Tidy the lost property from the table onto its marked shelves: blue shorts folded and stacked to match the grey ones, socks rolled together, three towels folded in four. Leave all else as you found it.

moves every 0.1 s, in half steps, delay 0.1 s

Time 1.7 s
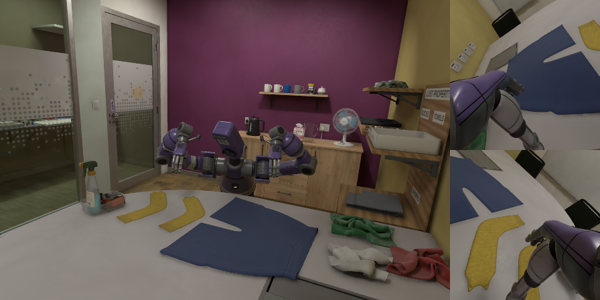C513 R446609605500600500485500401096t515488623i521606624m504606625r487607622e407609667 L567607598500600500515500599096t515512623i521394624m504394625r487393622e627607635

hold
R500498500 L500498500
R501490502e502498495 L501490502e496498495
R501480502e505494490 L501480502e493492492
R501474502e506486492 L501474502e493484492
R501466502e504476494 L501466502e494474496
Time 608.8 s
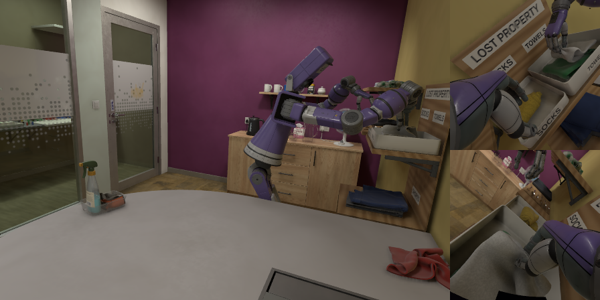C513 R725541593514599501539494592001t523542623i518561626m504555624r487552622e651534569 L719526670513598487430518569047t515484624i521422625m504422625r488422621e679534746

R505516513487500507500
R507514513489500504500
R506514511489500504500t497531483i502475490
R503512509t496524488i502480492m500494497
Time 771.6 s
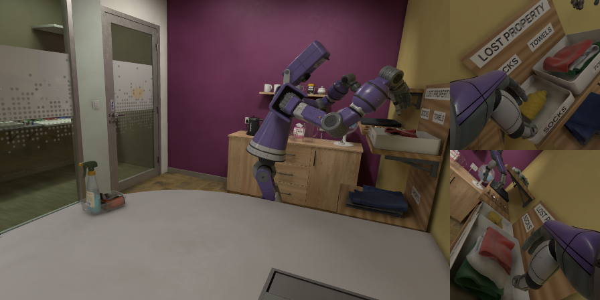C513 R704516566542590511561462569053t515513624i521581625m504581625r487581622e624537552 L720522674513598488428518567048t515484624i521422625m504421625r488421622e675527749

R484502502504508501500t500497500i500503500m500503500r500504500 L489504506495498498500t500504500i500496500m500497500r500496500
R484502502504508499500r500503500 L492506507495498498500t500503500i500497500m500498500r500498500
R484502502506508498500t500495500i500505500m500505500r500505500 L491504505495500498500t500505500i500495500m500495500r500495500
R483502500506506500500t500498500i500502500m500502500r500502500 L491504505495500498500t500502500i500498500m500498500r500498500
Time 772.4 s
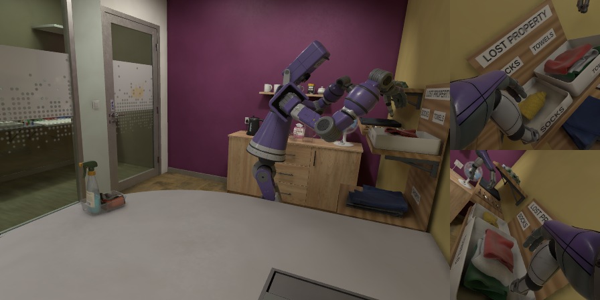C513 R697517566544589513568457560069t515505624i521589626m504589625r487590622e616541550 L717524676517597481428525565066t515494624i521412625m504413625r488412622e671531755

R485502499506508500500t500494500i500506500m500506500r500506500 L491504505495500498500t500507500i500494500m500493500r500493500
R485502501504508501500t500497500i500502500m500502500r500502500 L491504505495500498500t500502500i500498500m500498500r500498500
R484502502504508499500t500494500i500506500m500506500r500506500 L492504507495498498500t500507500i500493500m500493500r500493500
R484502502506508498500t500497500i500502500m500503500r500502500 L490504508495498498500t500502500i500497500m500498500r500498500
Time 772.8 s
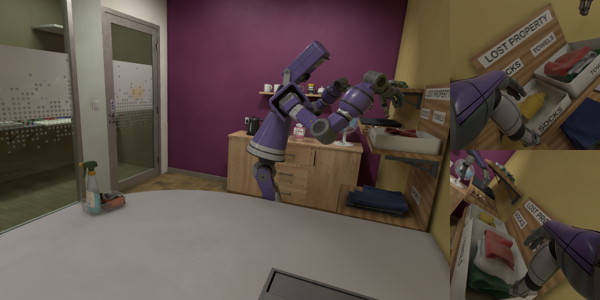C513 R693518566546588513571455554080t515499624i521595626m504594625r487595622e611544549 L715525677519595477429529563077t515499624i521407625m504407625r487406622e668534758

R483504500506508500500t501494500i500505500m500506500r500506500 L489506506493500498500t500507500i500493500m500493500r500493500
R483504500504506501500t501497500i500502500m500503500r500503500 L491504505495500498500t500503500i500497500m500498500r500498500
R483502500504506501500t500495499i500505499m500506500r500506499 L491504505495498498500t500507499i500495500m500493500r500493500
R483502500504508501500t500498500i500503500m500503500r500503499 L491504505495498498500t500503500m500497500r500497499
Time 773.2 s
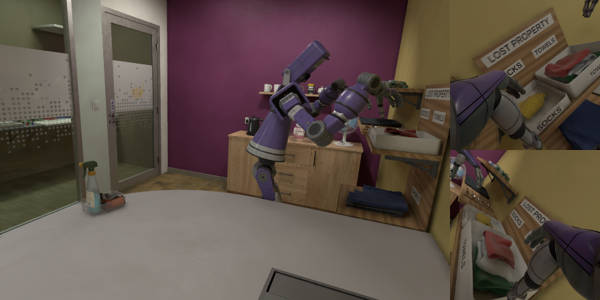C513 R690518566547587514574452548091t515493624i521600626m504600625r487600622e607547549 L713525678521594473429533562089t515505624i521401625m504401626r487401622e665536761

R484504502504508501500t500495499i500505499m500505500r500506500 L491504505495500498500t501506499i500494499m500493500r500493499
R485502501504508499500i500503499 L491502505495500498500
R492502501504504499500 L493504505
L498502501
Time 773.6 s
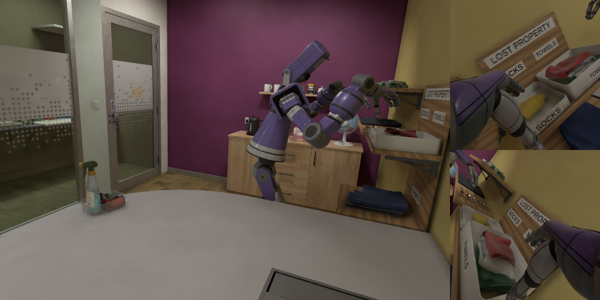C513 R686519567549586514576450542096t515489623i521604625m504605626r487607622e604549549 L711526679523593470429537560096t515511623i521395625m504395626r487394621e662537764

hold
hold
B499500500
B492503499
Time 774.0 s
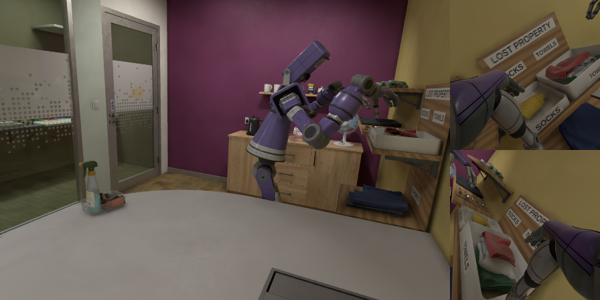C513 R686519567549586515576450541096t515488623i521603625m504606625r487607622e604550549 L711526679523592470429537559096t515512623i521395625m504394626r487393621e662537764

B479507499
B465512499
B453516499
R489494504 B446519498
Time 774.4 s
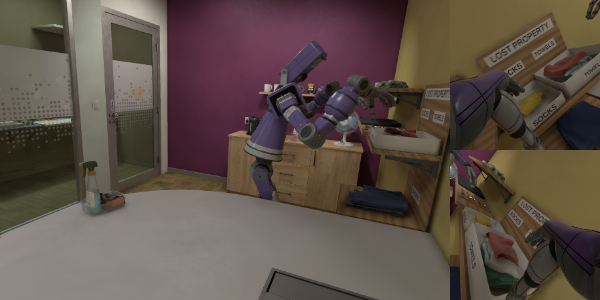C513 R680519570548586515576450541096t515488623i521603625m504606625r487607622e596550553 L705527682523593470429537560096t515512623i521395625m504394626r487393621e655537768

B444520498
B447519498
B453516499
B464512499
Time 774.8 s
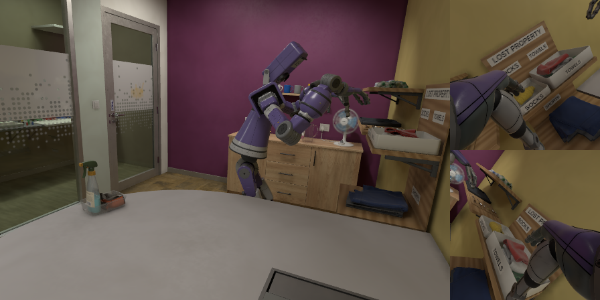C513 R656519582549586514576450541096t515488623i521603625m504606625r487607622e574549565 L682526695523592470429537560096t515512623i521395625m504394626r487393621e634537780

B476508499
B490504500
hold
hold
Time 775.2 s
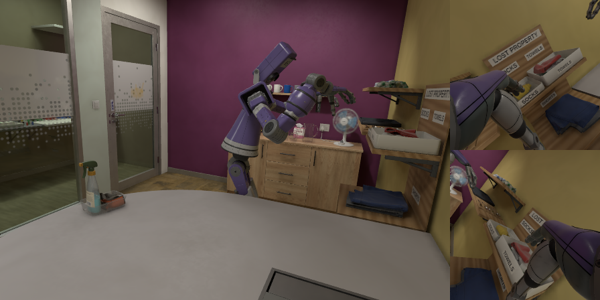C513 R644518588549586514576450540096t515488623i521603625m504606625r487607622e563550571 L670526701523592469429538560096t515512623i521395625m504394626r487393621e624537786

hold
hold
hold
hold
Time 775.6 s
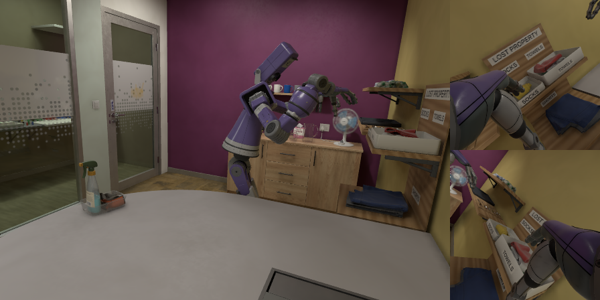C513 R646519587549586514576450541096t515488623i521603625m504606625r487607622e564549571 L672526700523592470429537560096t515512623i521395625m504394626r487393621e624537785

hold
hold
hold
hold
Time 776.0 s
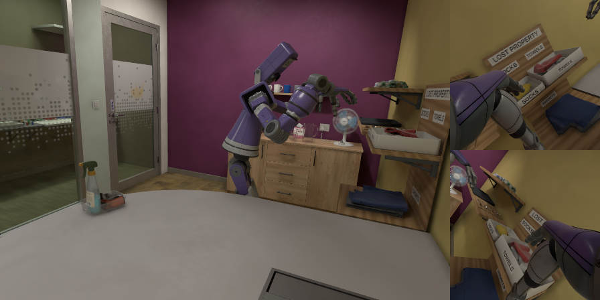C513 R646519587549586514577450541096t515488623i521603625m504606625r487607622e564549571 L672526700523592470429537560096t515512623i521395625m504394626r487393621e624537785

hold
hold
hold
hold
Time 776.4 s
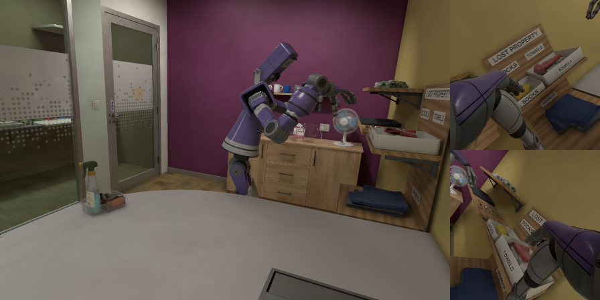C513 R646519588549586514577450541096t515488623i521603625m504606625r487607622e564549571 L672526700523592470429537560096t515512623i521395625m504394626r487393621e624537785

hold
hold
hold
hold
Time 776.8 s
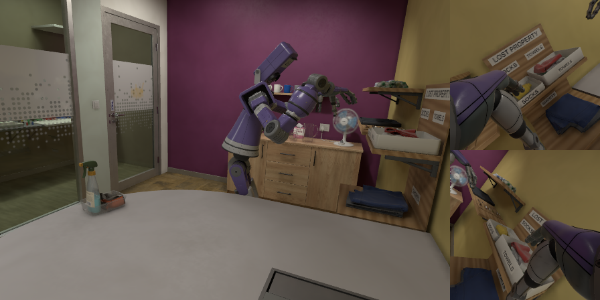C513 R646519588549586514577450541096t515488623i521603625m504606625r487607622e564549571 L672526700523592470429537560096t515512623i521395625m504394626r487393621e624537785

done
